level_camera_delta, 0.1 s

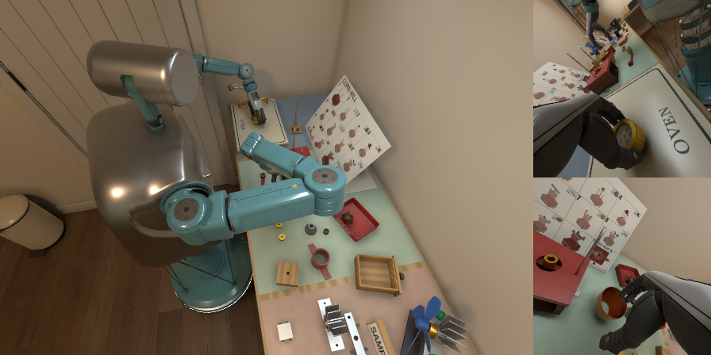R 46 758 515, 0 100 0, 98 0 -21, 72, tips 15 3 124, 21 90 125, 4 90 126. L -78 836 962, 0 100 0, -52 0 85, 51, tips 16 -13 124, 22 -79 125, 4 -79 125. Base. Camera 1666, -3 81 59, 100 4 0

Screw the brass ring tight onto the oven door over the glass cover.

R500500500500500500499t500500500i500500500m500500500 L499500501500556501485t499484498i500511499m500507499 B500500500
